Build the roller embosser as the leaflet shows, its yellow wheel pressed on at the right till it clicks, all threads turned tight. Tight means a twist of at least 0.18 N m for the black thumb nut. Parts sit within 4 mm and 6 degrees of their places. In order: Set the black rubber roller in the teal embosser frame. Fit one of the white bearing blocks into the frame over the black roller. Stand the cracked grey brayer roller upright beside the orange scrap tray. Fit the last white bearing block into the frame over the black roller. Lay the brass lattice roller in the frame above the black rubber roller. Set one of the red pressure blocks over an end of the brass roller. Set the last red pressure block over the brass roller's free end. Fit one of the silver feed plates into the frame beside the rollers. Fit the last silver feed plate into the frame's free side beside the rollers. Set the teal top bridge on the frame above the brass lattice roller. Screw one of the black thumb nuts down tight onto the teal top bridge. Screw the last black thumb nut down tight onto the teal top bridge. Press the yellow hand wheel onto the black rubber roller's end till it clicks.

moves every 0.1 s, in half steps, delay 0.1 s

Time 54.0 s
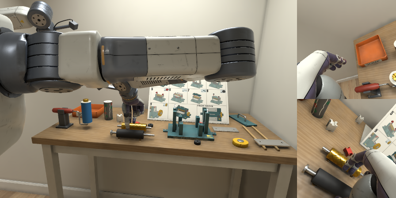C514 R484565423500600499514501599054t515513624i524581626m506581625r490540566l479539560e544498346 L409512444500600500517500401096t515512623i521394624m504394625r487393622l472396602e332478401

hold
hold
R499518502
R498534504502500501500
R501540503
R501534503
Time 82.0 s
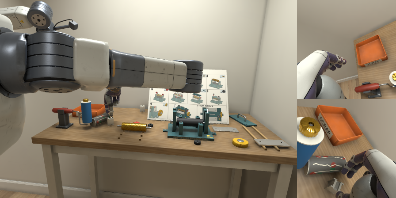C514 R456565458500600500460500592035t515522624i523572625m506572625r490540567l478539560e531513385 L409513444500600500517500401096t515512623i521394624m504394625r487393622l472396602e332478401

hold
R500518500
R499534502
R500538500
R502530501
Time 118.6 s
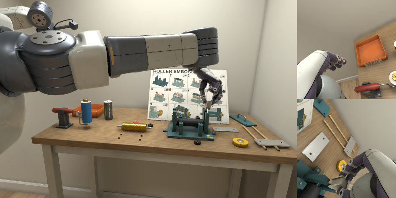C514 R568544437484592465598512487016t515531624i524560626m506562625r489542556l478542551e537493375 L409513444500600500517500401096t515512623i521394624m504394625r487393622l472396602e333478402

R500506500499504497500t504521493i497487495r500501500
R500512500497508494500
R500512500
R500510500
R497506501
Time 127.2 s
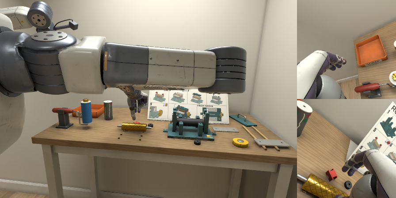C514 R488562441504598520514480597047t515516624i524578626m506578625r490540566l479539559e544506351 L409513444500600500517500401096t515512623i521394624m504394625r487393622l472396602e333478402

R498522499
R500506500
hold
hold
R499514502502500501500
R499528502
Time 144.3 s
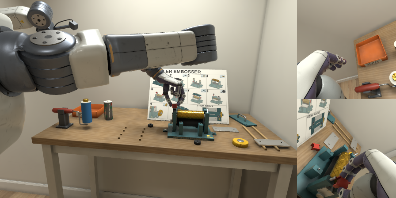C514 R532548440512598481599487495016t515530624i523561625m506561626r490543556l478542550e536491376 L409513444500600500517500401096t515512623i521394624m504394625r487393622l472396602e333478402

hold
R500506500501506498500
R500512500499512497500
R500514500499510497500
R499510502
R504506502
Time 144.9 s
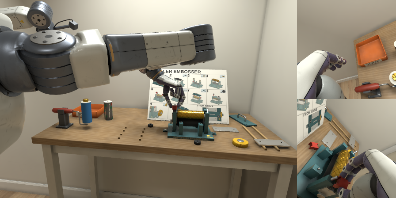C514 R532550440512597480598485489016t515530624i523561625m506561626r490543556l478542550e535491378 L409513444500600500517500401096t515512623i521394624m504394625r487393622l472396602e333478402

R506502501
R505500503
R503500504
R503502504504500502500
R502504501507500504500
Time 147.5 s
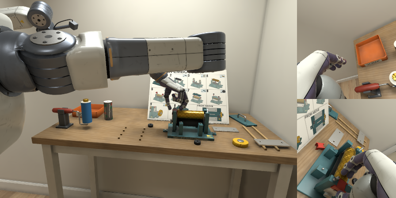C514 R533552440504600497599496488032t515523624i523570625m506570625r490540563l478539558e539496369 L409513444500600500517500401096t515512623i521394624m504394625r487393622l472396602e333478402

Rr500500502
L500498500
R500490500e499490502 L500490500e500490500
R500474500e499474502 L500474500e500476500
R500464500e499462502 L500464500e500464500
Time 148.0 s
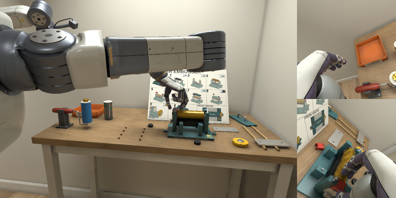C514 R533550440504600497599496488032t515523624i523570625m506570625r490540566l479539560e539494369 L409510444500600500517500401096t515512623i521394624m504394625r487393622l472396602e333476402

R498466499e499464502 L500466500e500464500
R500476500e499476502 L500478500e500476500
L500492500
hold
hold
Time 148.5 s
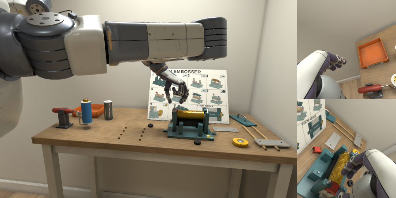C514 R533545440504600497599496488032t515523624i523570625m506570625r490540566l479539560e539489369 L409505444500600500517500401096t515512623i521394624m504394625r487393622l472396602e333471402

hold
hold
R512492507498492499500
R529486518497482501500
R554498531499470502500
R572518539498458504500
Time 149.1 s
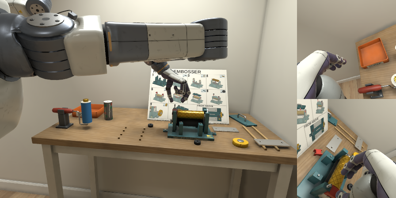C514 R537543442504600496600496497032t515523624i523570625m506570625r490540566l479539560e540490367 L409505444500600500517500401096t515512623i521394624m504394625r487393622l472396602e333471402

R582538542498454504500
R581548544499454502500
R577558542499456502500
R570564538499458502500
R563570534500464500500
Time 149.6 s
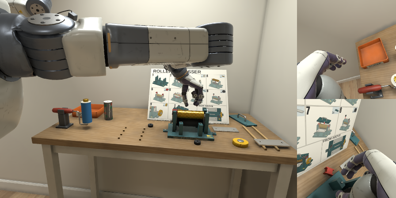C514 R557554453502600495593500536032t515523624i523570625m506570625r490540566l479539560e541493365 L409505444500600500517500401096t515512623i521394624m504394625r487393622l472396602e333471402

R553570528500470500500
R533562518500480500500
R514548508e496512512 Le500498500
R504528502
hold
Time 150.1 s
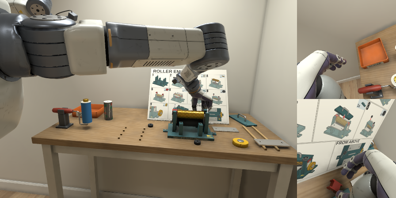C514 R566568459503600495585501552032t515523624i523570625m506570625r490540566l479539560e540493369 L409505444500600500517500401096t515512623i521394624m504394625r487393622l472396602e333470402

hold
hold
hold
R500514500502498501500t500501500i500499500m500499500
R500528500
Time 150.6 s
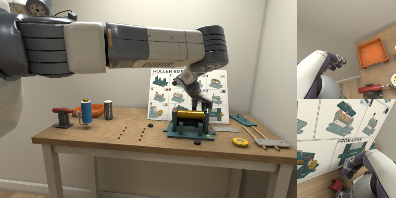C514 R567570458503600495585500552032t515524624i523570625m506570625r490540566l479539560e540494369 L409505444500600500517500401096t515512623i521394624m504394625r487393622l472396602e333470402

R501534498
R500528500
R500516500
hold
Rt500499500
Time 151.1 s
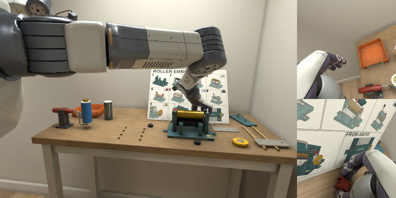C514 R567576458503600496585500553029t515525624i523569625m506569625r490540566l479539560e539495370 L409505444500600500517500401096t515512623i521394624m504394625r487393622l472396602e332470402

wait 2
Rt500504500i500495500m500496500
hold
Rt500504500i500495500m500496500
Rt500504500i500495500m500496500
Ri500495500m500496500
Rt500499500i500499500m500495500
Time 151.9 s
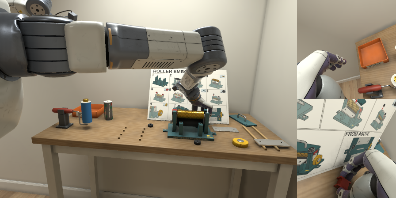C514 R567576458503600496585500553020t515529624i523563626m506564625r490540566l479539560e539495370 L409505444500600500517500401096t515512623i521394624m504394625r487393622l472396602e333470402

Rt500504499i500497499m500499500
R500502500t501513496i499494498m500496498r500501498l500501498
Rt502522493i499490496m499494496r500500497l501500497
Rt502522493i498489496m499492496r500500497l501500497
R500488500m499491496r500500497l501500497
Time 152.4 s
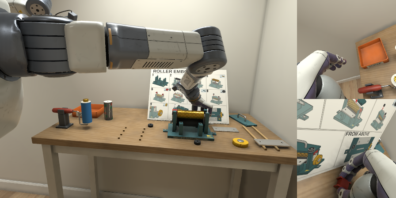C514 R567576458503600496585500553016t515531624i524561625m506562625r490540564l479539557e539495370 L409505444500600500517500401096t515512623i521394624m504394625r487393622l472396602e333470402

R500468500r500500497
R500442500500502500500r500500497l500500498
R498420499r500500497l500500498
R501408494497506501500
R499404488497512501500r500501497l500501498
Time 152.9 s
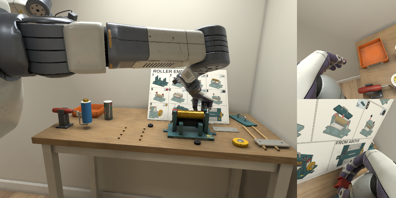C514 R567566458503600496585500552016t515531624i523561625m506562625r490540560l479539554e540494367 L409505444500600500517500401096t515512623i521394624m504394625r487393622l472396602e332470402

R502416476493522501500
R503442461487534502500
R504468450484546505500r500501499l500501499
R504486446484552505500
R504494446483552507500
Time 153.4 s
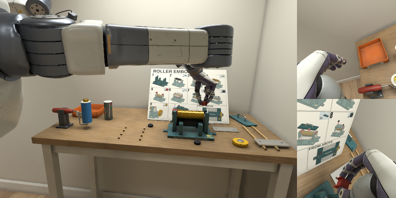C514 R567547448497599487597506525016t515531624i523561625m506562625r490541557l478541552e541493365 L409505444500600500517500401096t515512623i521394624m504394625r487393622l472396602e332470402

R504498446485550508500r499501499l500501499
R504504454487542507500
R504512468491530504500
R503512481494516503500
hold
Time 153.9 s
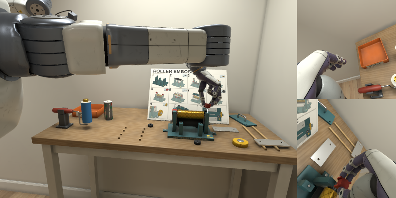C514 R568547437486597480599512489016t515531624i523561625m506562625r490542556l478542551e540493366 L409505444500600500517500401096t515512623i521394624m504394625r487393622l472396602e332470402

R501502498498502499500
hold
hold
R498508499502504501500
R499514497502506501500
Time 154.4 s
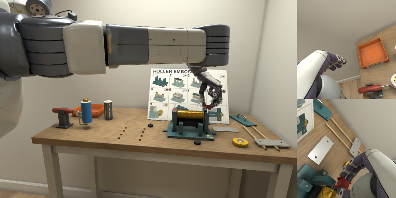C514 R568548436486597479598512487016t515531624i523561625m506562625r490542556l478542551e540493367 L409505444500600500517500401096t515512623i521394624m504394625r487393622l472396602e333470402

R501516498502504501500
R500512500
R497506501
R495506502
R496506507
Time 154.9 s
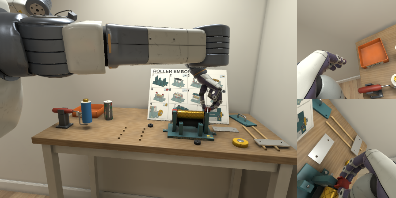C514 R568550436485597481598512484016t514531624i523561625m506562625r490542556l478542551e540493367 L409505444500600500517500401096t515512623i521394624m504394625r487393622l472396602e333470402

hold
R498502504504500497500
R497504501506500494500
R496504498509500491500
R497506496513502489500
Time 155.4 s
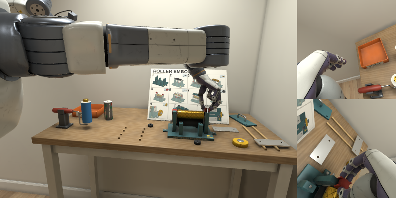C514 R567551437488598483598510485016t515531624i523561625m506562624r490542556l478542551e541493365 L409505444500600500517500401096t515512623i521394624m504394625r487393622l472396602e333470402

R497506496516502488500
R496504495516500488500
R497502496509500491500
hold
hold
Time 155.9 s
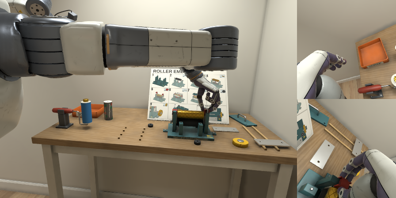C514 R567552436497600494599502484016t515531624i523561625m506562624r490542556l478542551e542495360 L409505444500600500517500401096t515512623i521394624m504394625r487393622l472396602e332470402

hold
hold
Rt501511497i499494498m500496498
Rt500501500i500499500m500499500
Rt500498500i500502500m500502500
Rt500496500i500504500m500504500
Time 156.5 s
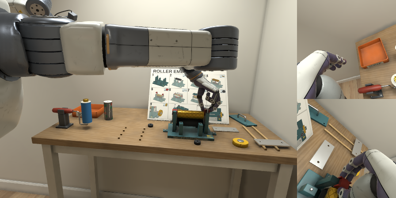C514 R567552436497600494599502484018t515530624i523562626m506563625r490542556l478542551e542494360 L409505444500600500517500401096t515512623i521394624m504394625r487393622l472396602e333470402

Rt500490500i500512500m500511500r500499502l500499501
Rt500480500i500519500m500518501r501497503l501497503
Rt500479499i500514499m500513500r500499506l500499504
Rt501483499i500507500r500500504l500499503
Rt500497500r500500503l501499505
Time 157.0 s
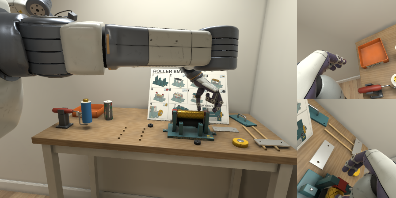C514 R567552436497600494599502484056t515509624i523581625m506580625r490540561l478540554e542495360 L409505444500600500517500401096t515512623i521394624m504394625r487393622l472396602e333470402

Rt500504500r500500502
Rt500506501r500500502l501500504
Rr500500502l500500502
Rr500500502
Rt500502500r500500502
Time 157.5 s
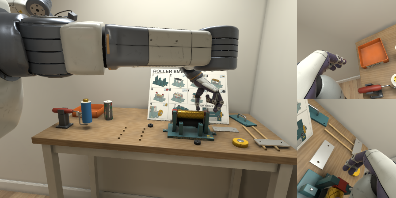C514 R567552436497600494599502484055t515511625i523582626m506581625r490540565l479539559e542495360 L409505444500600500517500401096t515512623i521394624m504394625r487393622l472396602e333470402

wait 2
R503488499500496500500
R509468496500490500500
R525460488498478499500
R546468477496458498500
R562482470496444498500
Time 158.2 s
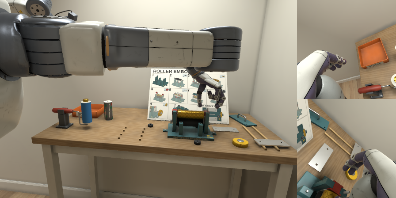C514 R569547435497600493600502492054t515513624i523582626m506581625r490540566l479539560e543495357 L409505444500600500517500401096t515512623i521394624m504394625r487393622l472396602e332470402

R568496466496440498500
R567508468497440496500
R566518470498440495500e500520436
R565528467498440495500e497518437
R566538465498438495500e495520445
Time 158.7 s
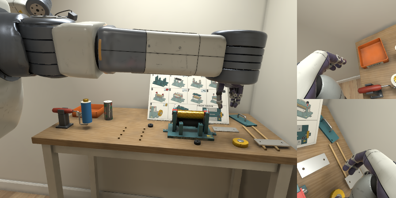C514 R586546427505599490590500543054t515513624i523582626m506581625r490540566l479539560e544499339 L409505444500600500517500401096t515512623i521394624m504394625r487393622l472396602e332470402

R566542465498438495500
R565546467500438496500
R565546467500440496500
R562544470500444496500
R560542469500448496500e501522519
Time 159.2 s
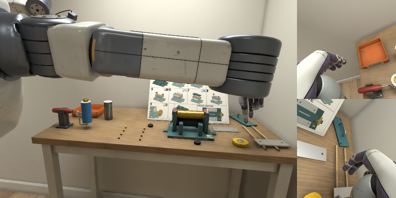C514 R603557419514599493554499584054t515513624i523582626m506581625r490540566l479539560e543502330 L409505444500600500517500401096t515512623i521394624m504394625r487393622l472396602e332470402

R557540470500450496500e500532534
R555540473500450496500
R542540482500460496500
R526536489500474496500
R513524493499486497500
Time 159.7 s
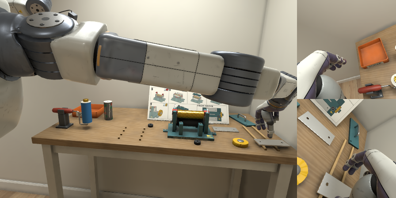C514 R618569412518598500512497599054t515513624i523582626m506581625r490540566l479539560e543509344 L409505444500600500517500401096t515512623i521394624m504394625r487393622l472396602e333470402

hold
hold
hold
hold
R502506501500500491500
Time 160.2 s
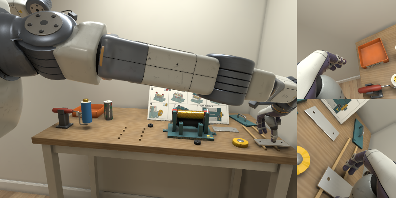C514 R619571411519598501508498600054t515513624i523582626m506581625r490540566l479539560e543509345 L409505444500600500517500401096t515512623i521394624m504394625r487393622l472396602e333470402

R503510499502502483500
R502516496502502483500
R501522498501500489500
R500526500
R501524503501500498500
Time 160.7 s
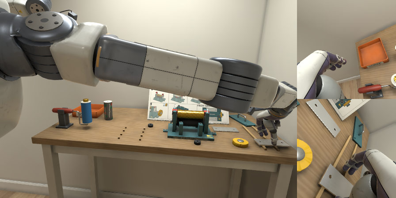C514 R620575411529596502508496600054t515513624i523582626m506581625r490540566l479539560e542512340 L409505444500600500517500401096t515512623i521394624m504394625r487393622l472396602e332470402

R502514501
R500506500
hold
hold
hold
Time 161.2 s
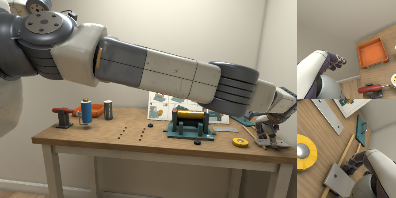C514 R620577411530595502508496600054t515513624i523582626m506581625r490540566l479539560e542513340 L409505444500600500517500401096t515512623i521394624m504394625r487393622l472396602e332470402

Rt500505500i500495500m500496501
hold
Rt500505500i500495500m500495500
Rt500504500i500494500m500494500
Rt500499500i500499500m500499500
Rt500508499i500496499m500497499r500500499l500500499
Rt501518497i500493498m500494498r500500497l501500497
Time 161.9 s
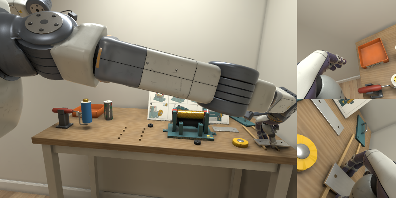C514 R620577411530595502508496600046t515516625i523576626m506576626r490540566l478539559e542513340 L409505444500600500517500401096t515512623i521394624m504394625r487393622l472396602e332470402

Rt502524495i499490498m500490497
R497486501t502522495r500500497l501501497
R495462502t502523495i499488498m500489497r500500497l501500497
R477444513496500500500t502522495i499487498m500491498l500500498
R452436531490500501500r500500497l500500498
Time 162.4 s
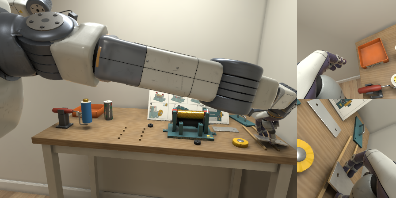C514 R618571412530595501508497600041t515519624i524576625m506573625r490540561l479539555e543510337 L409505444500600500517500401096t515512623i521394624m504394625r487393622l472396602e332470402

R429432543486500501500
R420434548486502501500r500501497l500501498
R418438551485502503500
R417442553485502503500
R412446553483502502500r500501499l500501499
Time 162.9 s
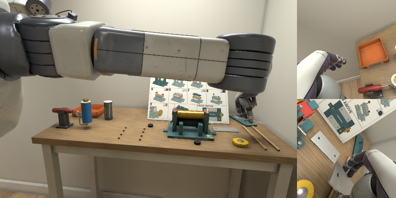C514 R600556422528595489509508599041t515519624i524576626m506573625r490541558l479540552e544501334 L409505444500600500517500401096t515512623i521394624m504394625r487393622l472396602e332470402

R411452552483502502500
R409462555482502504500
R407472559480502503500r499501499l500501499
R404482560480502503500
R402492559481502501500
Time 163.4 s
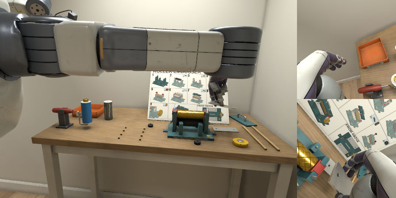C514 R574545438526592472510526596041t515519624i524576626m506574625r490542556l478542551e544495348 L409505444500600500517500401096t515512623i521394624m504394625r487393622l472396602e333470402

R402502559483500502500
R402510559482500504500
R413528551483502502500
R433550541486502501500
R457560525490500501500
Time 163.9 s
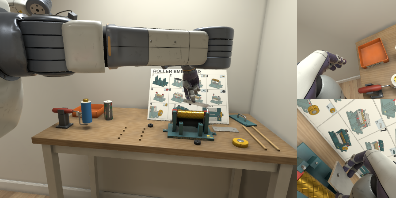C514 R552549450525588459511540591041t515519624i524576626m506574625r490542556l478542551e541493364 L409505444500600500517500401096t515512623i521394624m504394625r487393622l472396602e333470402

R480558512
R495542502
R498520499
hold
hold
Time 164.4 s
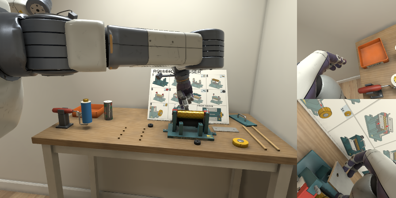C514 R548559452524587456510542590041t515519624i524576626m506574625r490542556l478542551e539495371 L409505444500600500517500401096t515512623i521394624m504394625r487393622l472396602e333470402

hold
R498504499503496490500t503521495i498486497r500501500
R497508496507490479500
R496510495508488477500
R495508497508490481500
R498512499
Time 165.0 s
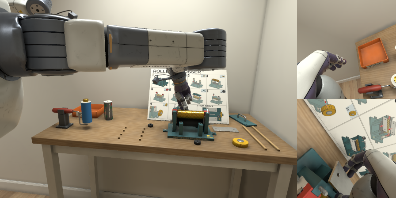C514 R548561452536585461510538592041t516519624i523576626m506573625r490543556l478542551e540495368 L409505444500600500517500401096t515512623i521394624m504394625r487393622l472396602e332470402

R500514500502498496500
hold
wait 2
R498502499t501511498i499493499m500496499
Rt500499500i500499500m500499500
Rt500498500i500502500m500502500
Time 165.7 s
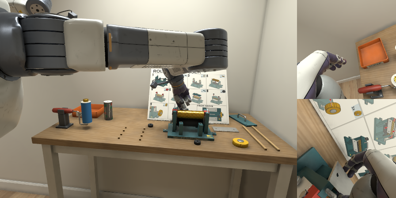C514 R548563452541584464509535593042t515518624i523577626m506573625r490543556l478542551e540495368 L409505444500600500517500401096t515512623i521394624m504394625r487393622l472396602e332470402

Rt500497500i500503500m500504500
hold
hold
Rt501498500i500501500
hold
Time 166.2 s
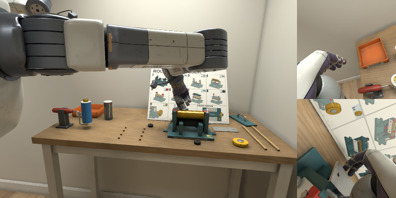C514 R548563452541584464509536593048t515516624i524580626m506577625r490543556l478542551e540495368 L409505444500600500517500401096t515512623i521394624m504394625r487393622l472396602e332470402

R502498501496504503500t501497500i500499500
R502496501493510510500
R502492501491514518500
R502492501490516519500t500497500
R504492502490516519500
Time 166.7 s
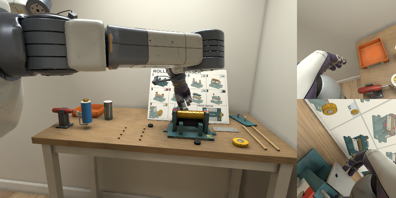C514 R548562452528585455513543590048t516516624i524580626m506578625r490543556l478542551e539495371 L409505444500600500517500401096t515512623i521394624m504394625r487393622l472396602e332470402

R504494500490516519500t500497500
R503494499492512519500
R502494496495510513500
R502494496494508511500t500498501
R502494496495506509500
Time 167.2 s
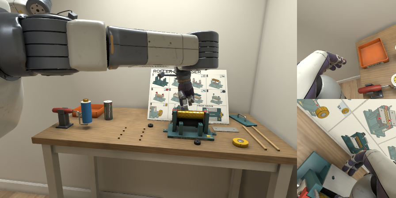C514 R548560452512585448516550585049t516515624i523579626m506578625r490543556l478542551e537495375 L409505444500600500517500401096t515512623i521394624m504394625r487393622l472396602e332470402

R500496496496504507500
hold
R501500498
hold
Rt500496500
Rm501499500
R500500496
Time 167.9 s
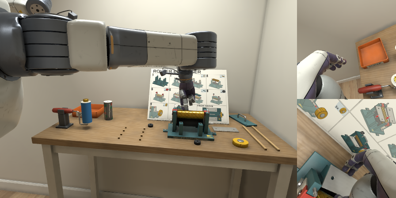C514 R548560451507584446516553584049t516515624i523579626m506578625r490543556l478542551e537495376 L409505444500600500517500401096t515512623i521394624m504394625r487393622l472396602e332470402

R499500493
Rt500496499m500499500
hold
Rt501495500m499499500
hold
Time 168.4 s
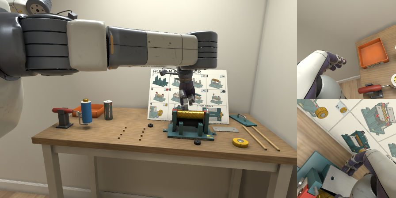C514 R547559451507584446516552584048t515516623i523579626m506577625r490543556l478542551e537495375 L409505444500600500517500401096t515512623i521394624m504394625r487393622l472396602e332470402

Rt501495501
hold
R501500494t501494501
hold
R499500493m500501500
